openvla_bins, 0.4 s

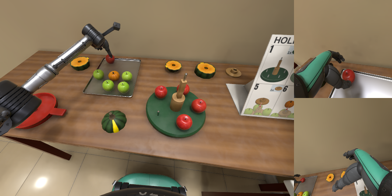R 381 -293 208, -68 10 73, 46 -71 53, 96, tips 15 -12 123, 21 106 124, 4 106 125, -13 107 122, -28 104 102. L -225 -272 661, 11 30 95, 52 80 -31, 70, tips 14 -4 125, 24 -89 126, 6 -90 126, -10 -40 66, -21 -39 59. Base. Head 4 44. Camera 432, -1 -62 -78

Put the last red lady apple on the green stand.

128 128 128 128 128 128 255 128 128 128 128 128 128 128 128 128 128 128 128 128 128 128 128 132 133 128 128 128 186 128 128 128 128 128 128 128 128 128 128 128 128 128 128 128 128 128 128 128 128
